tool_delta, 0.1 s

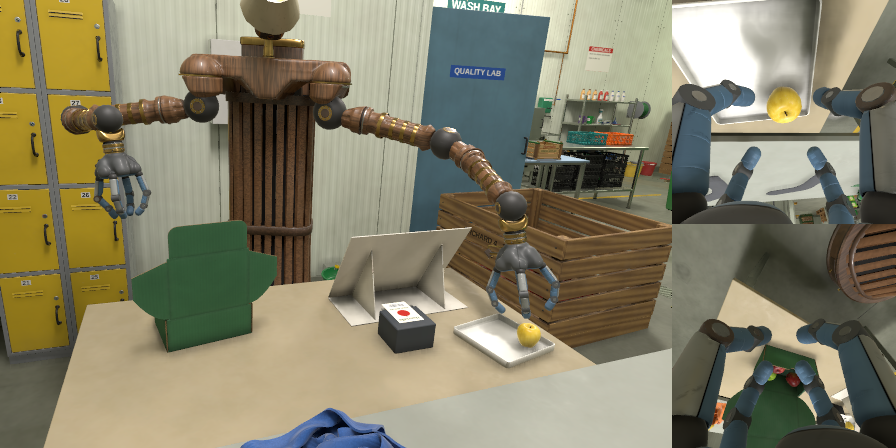R -628 413 1365, 17 98 -12, 98 -15 17, 49, tips 0 -35 179, 35 0 179, 0 34 179, -35 0 179. L 558 565 1157, 21 95 -23, 33 15 93, 101, tips 0 60 179, 60 0 179, 0 -60 179, -60 0 179. Base. Camera 682, 2 29 96, 100 -5 0

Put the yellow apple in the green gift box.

R500500500500500500499i500500500m500500499r500500500 L500500527500500500492t500495500i495500500m500505500r505500500 B500500500
